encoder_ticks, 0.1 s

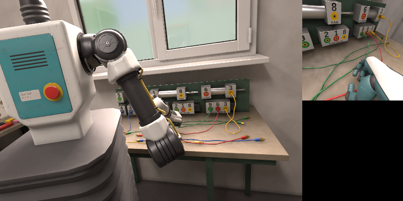R joints -20 20 117 -17 -66 97, 366 -377 39, 42 15 -90, 31 -95 -1, 10, tips 18 30 106, 17 65 108, 6 44 74, -10 40 66, -22 39 59. Torso joints 335. Base. Camera -532 -271 478, 96 -1 -29, -6 -99 -14
1822,2278,3376,1854,1298,3151,10,18,30,106,17,65,108,6,44,74,-10,40,66,-22,39,59,335,0,0,2048

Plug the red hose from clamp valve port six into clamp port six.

1823,2273,3378,1850,1295,3147,10,18,29,107,17,65,108,6,44,74,-10,40,65,-21,39,60,335,0,5,2056
